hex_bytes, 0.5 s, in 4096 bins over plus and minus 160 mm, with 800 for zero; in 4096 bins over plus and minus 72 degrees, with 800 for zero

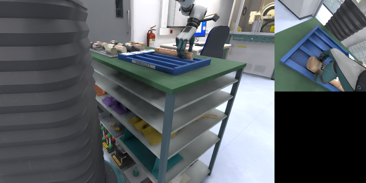R 260 139 796, 6 100 7, -75 9 -65, 53, tips 15 13 124, 24 82 125, 6 80 126, -10 41 60, -22 40 54. Base. Camera 1060, 0 41 91, 100 -1 0

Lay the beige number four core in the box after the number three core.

6CC8375FC7EC8058427908008008008077CE8008017FF7F38017F78267FC80C82A800800800
